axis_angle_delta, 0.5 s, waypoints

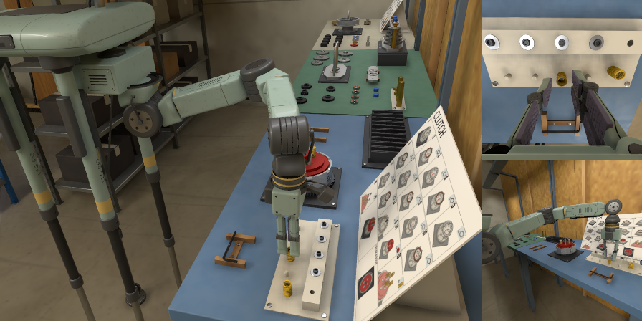R 709 -303 56, 0 -1 -100, 0 -100 1, 31. Base. Camera 834 -919 605, -29 82 -49, 95 29 -8

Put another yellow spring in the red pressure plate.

position: -0.1 0.0 -1.6
base: 0.0 0.0 0.0
